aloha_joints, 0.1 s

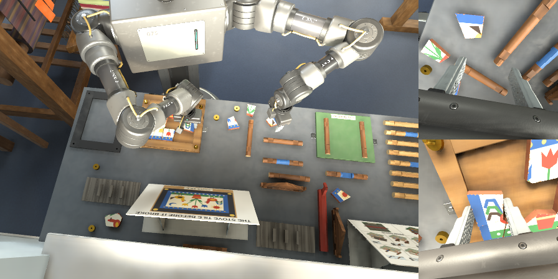R joints 89 -12 -115 121 -68 -13 56, 287 9 43, 0 0 -100, -26 -97 0, 46. L joints 107 57 -122 136 -71 -6 81, 365 356 123, 0 0 -100, 99 12 0, 67. Torso joints 689. Base. Camera 788 3 1179, -34 7 -94, 17 99 1
[1.868, 1.002, -2.124, 2.367, -1.244, -0.098, 1.421, 0.61, 1.558, -0.217, -2.009, 2.105, -1.194, -0.229, 0.976, 0.41, 0.689, 0.000, 0.000, 0.000]

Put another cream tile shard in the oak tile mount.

[1.868, 1.002, -2.124, 2.367, -1.244, -0.098, 1.421, 0.61, 1.548, -0.224, -2.016, 2.098, -1.192, -0.238, 0.975, 0.34, 0.689, 0.000, 0.000, 0.000]
